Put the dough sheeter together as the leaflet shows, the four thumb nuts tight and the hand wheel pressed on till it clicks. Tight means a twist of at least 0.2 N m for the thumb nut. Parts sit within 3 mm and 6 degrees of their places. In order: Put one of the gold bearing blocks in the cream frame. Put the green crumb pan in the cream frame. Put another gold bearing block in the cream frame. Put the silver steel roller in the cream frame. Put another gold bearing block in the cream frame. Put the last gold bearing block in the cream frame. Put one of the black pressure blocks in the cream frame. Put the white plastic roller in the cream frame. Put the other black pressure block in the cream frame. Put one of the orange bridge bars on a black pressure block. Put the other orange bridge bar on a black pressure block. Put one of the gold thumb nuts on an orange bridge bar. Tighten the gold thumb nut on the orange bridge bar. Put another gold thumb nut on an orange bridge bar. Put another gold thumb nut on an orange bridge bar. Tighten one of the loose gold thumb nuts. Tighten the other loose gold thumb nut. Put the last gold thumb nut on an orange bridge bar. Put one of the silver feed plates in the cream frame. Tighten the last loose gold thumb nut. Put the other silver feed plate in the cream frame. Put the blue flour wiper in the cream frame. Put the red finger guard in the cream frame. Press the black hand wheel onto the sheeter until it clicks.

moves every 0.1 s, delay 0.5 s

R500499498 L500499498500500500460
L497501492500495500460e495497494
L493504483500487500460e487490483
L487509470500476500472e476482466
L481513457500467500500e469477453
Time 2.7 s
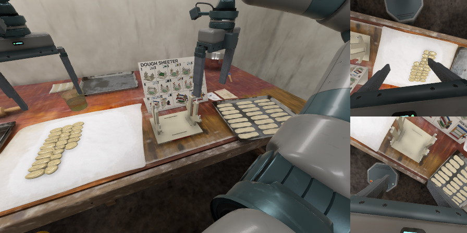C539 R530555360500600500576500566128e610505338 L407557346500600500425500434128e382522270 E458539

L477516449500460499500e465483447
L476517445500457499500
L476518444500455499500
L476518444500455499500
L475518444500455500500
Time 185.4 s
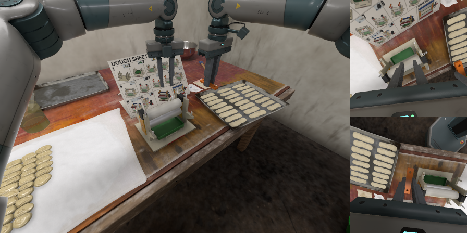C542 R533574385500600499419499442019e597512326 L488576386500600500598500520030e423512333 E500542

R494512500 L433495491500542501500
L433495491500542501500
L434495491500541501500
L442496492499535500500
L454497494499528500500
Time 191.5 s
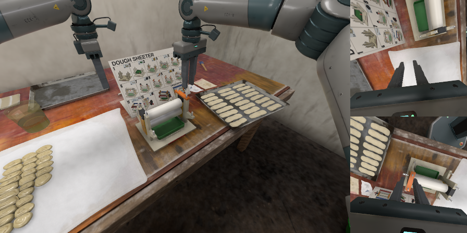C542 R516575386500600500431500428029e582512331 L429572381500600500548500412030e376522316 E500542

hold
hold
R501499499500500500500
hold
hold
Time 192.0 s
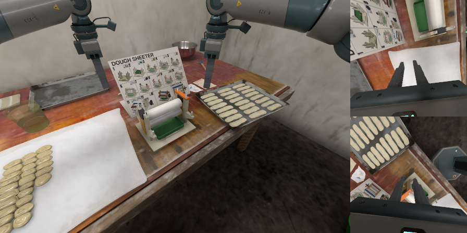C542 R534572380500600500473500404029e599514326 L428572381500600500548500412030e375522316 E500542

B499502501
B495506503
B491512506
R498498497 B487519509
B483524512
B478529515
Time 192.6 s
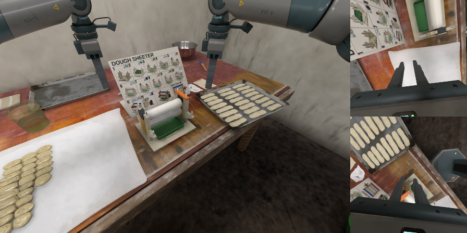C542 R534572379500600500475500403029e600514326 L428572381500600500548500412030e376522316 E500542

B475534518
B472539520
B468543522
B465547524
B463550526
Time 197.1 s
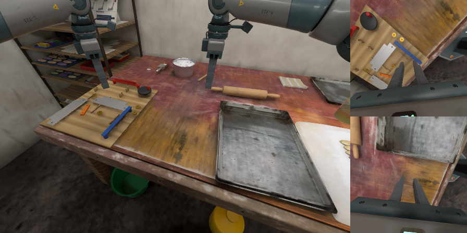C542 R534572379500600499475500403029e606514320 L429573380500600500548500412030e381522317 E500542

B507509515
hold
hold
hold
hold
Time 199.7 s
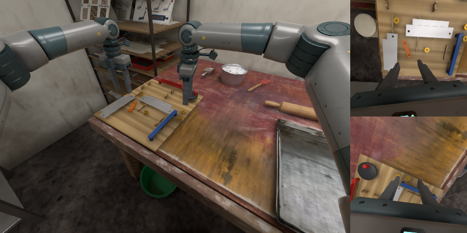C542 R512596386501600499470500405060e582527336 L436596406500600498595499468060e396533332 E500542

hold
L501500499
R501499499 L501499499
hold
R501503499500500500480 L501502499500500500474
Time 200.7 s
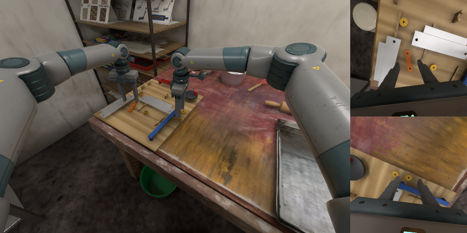C542 R506615387500600500469500405058e576536339 L438616413500600500599500483060e401543335 E500542

R501513498 L500512499500500500500
L500505499
hold
hold
R501499499500500500460 L501499498500500500466
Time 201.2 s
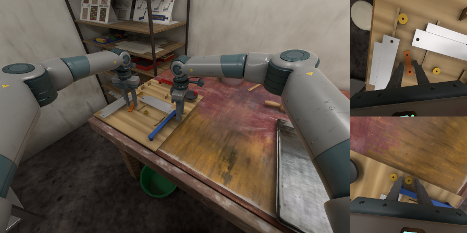C542 R507624387500600500469500405040e576541340 L439624412500600500599500484034e401547336 E500542

hold
hold
hold
hold
hold
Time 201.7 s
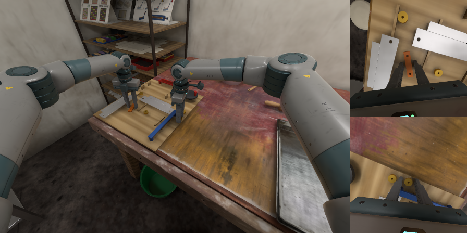C542 R507626387500600500469500405040e576543340 L438626413500600500599500484031e401549336 E500542

hold
hold
L500499499
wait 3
R501492499 L500492499
R501482499 L500482498e504488500
R500465499 L501463499e505481500
R501450498 L502447498e506474500
R505439498 L507436495e507468498
R511438498500498500500 L514434491500497500500e509467498
R520449497500489500500 L531442482500489500500
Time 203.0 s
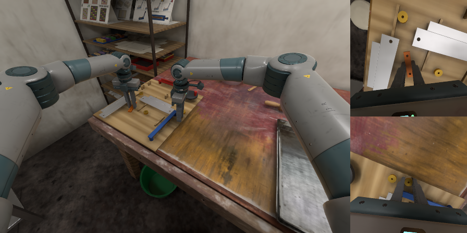C542 R507626387500600500469500405025e576542340 L438626412500600500599500484019e401549336 E500542

R530463496500477500500 L547451474500481500500
R541473495500466500500 L560460468500475500500
R551478494500461499500 L566464464499474500500
R556477494500458500500 L567466463499473500500
R558477493500457499500 L568467462499474500500
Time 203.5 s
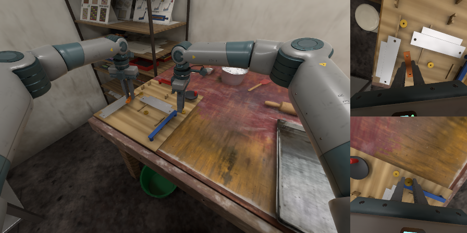C542 R508608387500600500469500405025e578532338 L440607412500600500599500484019e401538335 E500542

R558477493500457500500 L567467463500473500500
R557478492500457499500e540497482 L567467463500474500500
R557478493499457499500e539498480 L566468463500474499500
R557478493499457499500e536498480 L563469465500475499500
R557477493499457500500e535500480 L553474470500479499500
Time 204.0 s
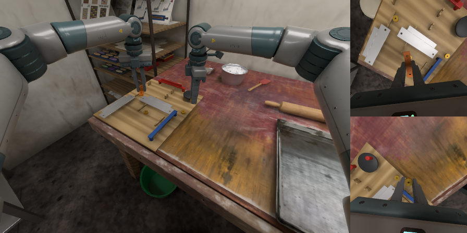C542 R524595385500600501512501401025e592527333 L462590400500600501599500516019e407526334 E500542

R557477493500457500500e534500479 L539480478499484500500
R558478493500457499500 L523488486499490500500
R557478493500457499500
R556478493500457499500 L502497497
R554478493500458499500
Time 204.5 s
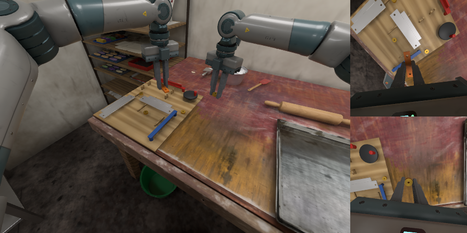C542 R547586383500600500567500426025e610526325 L489577385500600501586500551019e420515334 E500542

R547480494500463499500
R538484495500471499500
R523490496500482499500
hold
hold
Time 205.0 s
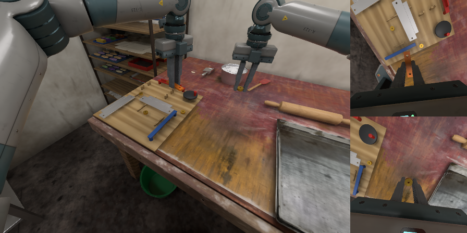C542 R571577380500600500597500478025e624527315 L499572379499600500578501563019e428511334 E500542

R499498499
hold
hold
hold
hold
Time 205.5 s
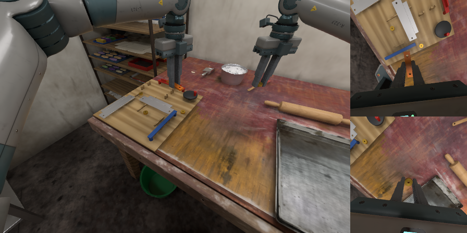C542 R585572379500600500599500516025e630527310 L499572379499600500578501563019e428511334 E500542

R497499499 L498499499
L497499499
hold
hold
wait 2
B499499499
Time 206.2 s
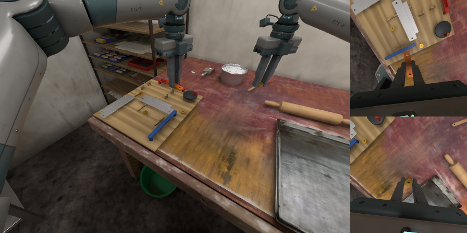C542 R586572379500600500599500516025e630527310 L499572379499600500578501563019e428511334 E500542

B496494494
B490486487
L502498497 B483478480
B477471474
B473465467
B468459461
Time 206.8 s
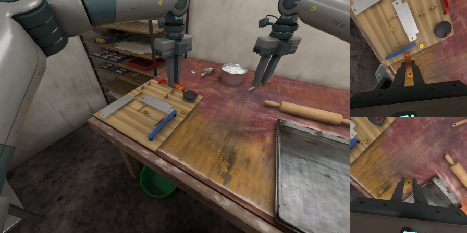C542 R585572379500600500599500516025e630527310 L499572379500600500578501563019e427511333 E500542

B463454456
B460450452
L500498497501500500500 B457447449
B455445446
B454444445
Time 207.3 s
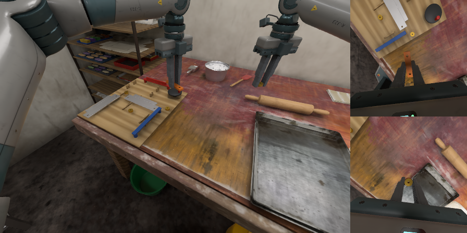C542 R585572378501600500599499516025e631527309 L499572379500600500578500563019e428511333 E500542

B454444445
B455444446
B456446448
B459449451
B462453455
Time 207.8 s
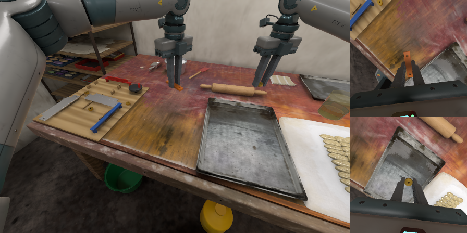C542 R585572378500600500599500516025e630527309 L499572379500600500578500563019e427511333 E500542

B467458459
B472464465
B477470471
B482477478
B488484485
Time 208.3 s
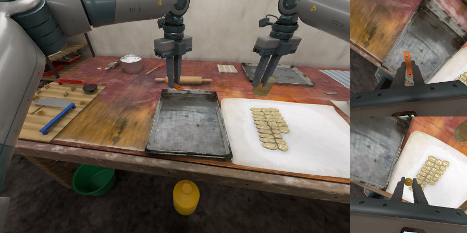C542 R585572379500600500599500516025e630527310 L499572379499600500578500563019e426511333 E500542

L498498499500500499500 B494492493
B501496494
B509495488
B518489476
L504500500 B526482465
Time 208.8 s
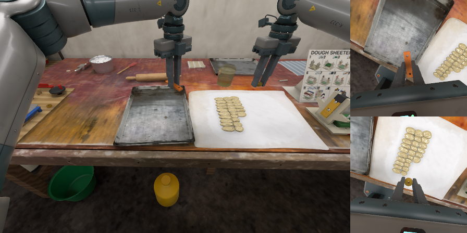C542 R585572379500600500599500516025e629527311 L498572380499600500578500563019e426511334 E500542

B533476454
B539471444
B544467436
B548464430
B550462426
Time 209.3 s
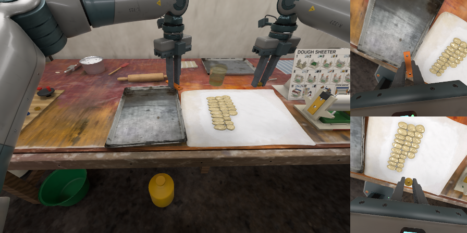C542 R586571379501600500599499516025e632527311 L499572380501600500578499563019e429511334 E500542

B552460423
B553459422
R500498498 B552460423
B550462426
B546465432
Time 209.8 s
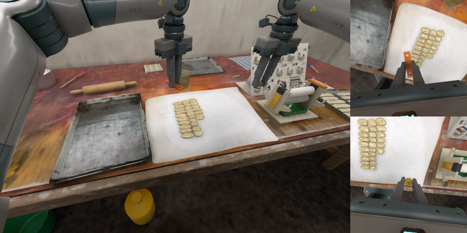C542 R585572379501600500599499516025e631527310 L499572380500600500578500563019e428511334 E500542

B542469439
B536473447
B530479456
B522484467
B514490479
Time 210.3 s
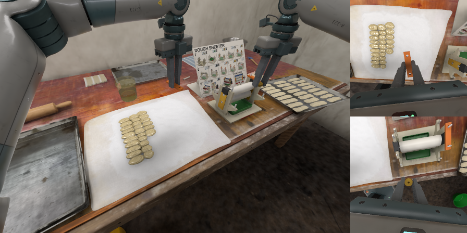C542 R585572378500600500599500516025e630527309 L499572379500600500578500563019e427511333 E500542

hold
hold
hold
hold
hold
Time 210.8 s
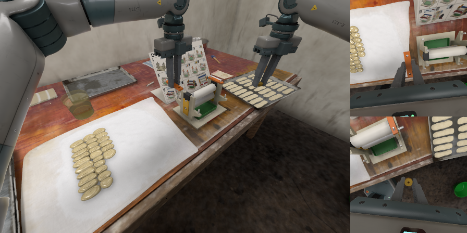C542 R585572378500600500599500516025e629527309 L499572379500600500578500563019e426511332 E500542

hold
hold
hold
hold
hold
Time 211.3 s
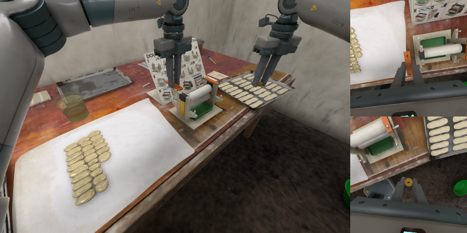C542 R585571379501600501599499516025e631527310 L499572379500600500578499563019e427511334 E500542

L499499499
hold
hold
L504502504
L510506510
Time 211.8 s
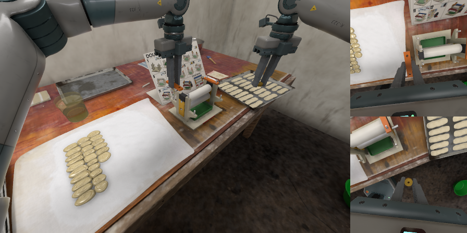C542 R585572379500600500599500516025e630527310 L499572379500600500578500563019e427511334 E500542

L521514520500499500500
L528520526
L526523524
L519520518
L509513509
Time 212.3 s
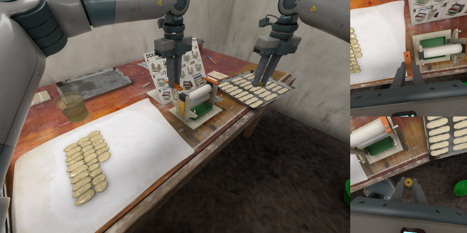C542 R585572379500600500599500516025e630527310 L499572380500600500578500563019e427511334 E500542

hold
hold
hold
hold
hold
